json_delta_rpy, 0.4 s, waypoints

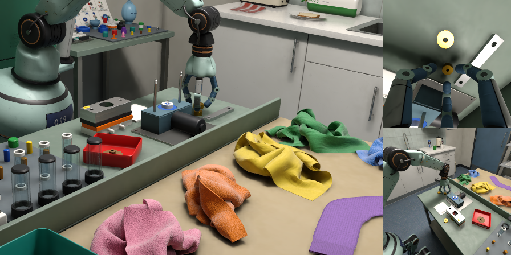R 552 -16 36, 0 0 -100, 98 -19 0, 42, tips 0 -32 147, 24 14 147, -24 14 147. Base. Camera 1171 -1480 570, -37 86 -36, 91 42 6

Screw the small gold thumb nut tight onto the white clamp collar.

{"arm": {"position": {"x": 0.5, "y": -0.5, "z": -4.4}, "grip": 0.21, "thumb": {"thumb_x": 0.0, "thumb_y": 7.6, "thumb_z": -2.1}, "index": {"index_x": -6.6, "index_y": -4.0, "index_z": -2.4}, "middle": {"middle_x": 6.6, "middle_y": -3.9, "middle_z": -2.4}}, "base": {"forward": -0.1, "left": 0.1, "turn_left": 0.0}}
